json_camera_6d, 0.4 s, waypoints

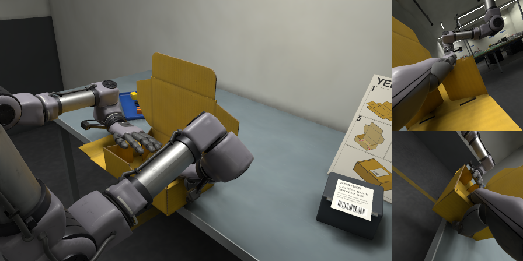R -23 159 760, 0 77 64, -69 -46 56, 5, tips 15 39 122, 21 58 124, 5 59 124, -13 67 121, -31 63 109. L -181 96 878, 24 96 -15, -63 27 73, 27, tips 51 -105 74, 30 -141 100, 5 -153 102, -20 -144 98, -44 -122 86. Base. Camera 1317, 4 -88 -47
{"right": {"position": [-0.023, 0.159, 0.760], "rotation": [-0.726, 0.436, -0.531, -0.687, -0.465, 0.558], "gripper": 0.005, "thumb": [0.015, 0.039, 0.122], "index": [0.021, 0.058, 0.124], "middle": [0.005, 0.059, 0.124], "ring": [-0.013, 0.067, 0.121], "little": [-0.031, 0.063, 0.109]}, "left": {"position": [-0.181, 0.096, 0.878], "rotation": [-0.743, 0.079, -0.665, -0.626, 0.269, 0.732], "gripper": 0.027, "thumb": [0.051, -0.105, 0.074], "index": [0.030, -0.141, 0.100], "middle": [0.005, -0.153, 0.102], "ring": [-0.020, -0.144, 0.098], "little": [-0.044, -0.122, 0.086]}, "base": [0.000, 0.000, 0.000]}

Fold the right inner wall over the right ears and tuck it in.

{"right": {"position": [-0.028, 0.163, 0.759], "rotation": [-0.731, 0.355, -0.583, -0.656, -0.603, 0.454], "gripper": 0.000, "thumb": [0.019, 0.065, 0.110], "index": [0.020, 0.047, 0.121], "middle": [0.005, 0.053, 0.122], "ring": [-0.012, 0.062, 0.121], "little": [-0.033, 0.061, 0.109]}, "left": {"position": [-0.187, 0.106, 0.875], "rotation": [-0.728, 0.011, -0.685, -0.655, 0.283, 0.700], "gripper": 0.027, "thumb": [0.051, -0.105, 0.074], "index": [0.030, -0.143, 0.097], "middle": [0.005, -0.153, 0.102], "ring": [-0.020, -0.144, 0.098], "little": [-0.044, -0.124, 0.081]}, "base": [0.000, 0.000, 0.000]}
